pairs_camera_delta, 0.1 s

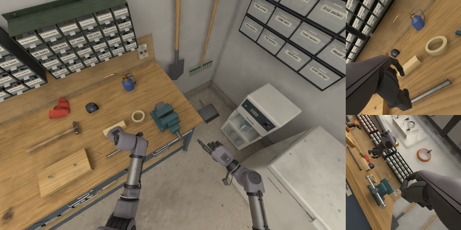R 179 160 731, -35 -37 86, -64 -58 -51, 0, tips 33 78 94, 26 110 121, 5 40 64, -11 38 59, -27 36 54. L -289 133 781, -19 53 82, 62 72 -32, 20, tips 15 -21 109, 23 -70 110, 5 -43 74, -11 -40 66, -27 -38 60. Base. Camera 1768, 0 -46 -89

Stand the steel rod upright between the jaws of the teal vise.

R: position x=+0 y=+0 z=+0 thumb thumb_x=+0 thumb_y=+0 thumb_z=+0 index index_x=+0 index_y=+0 index_z=+0 middle middle_x=+0 middle_y=+0 middle_z=+0 ring ring_x=+0 ring_y=+0 ring_z=+0 little little_x=+0 little_y=+0 little_z=+1 | L: position x=-13 y=+32 z=+19 rotation rx=+0.0 ry=-5.7 rz=-5.5 grip=-5 thumb thumb_x=+0 thumb_y=-1 thumb_z=+0 index index_x=+0 index_y=+1 index_z=+0 middle middle_x=+0 middle_y=+0 middle_z=+1 ring ring_x=+0 ring_y=+1 ring_z=+0 little little_x=+0 little_y=+0 little_z=-1 | base forward=+0 left=+0 turn_left=+0.0
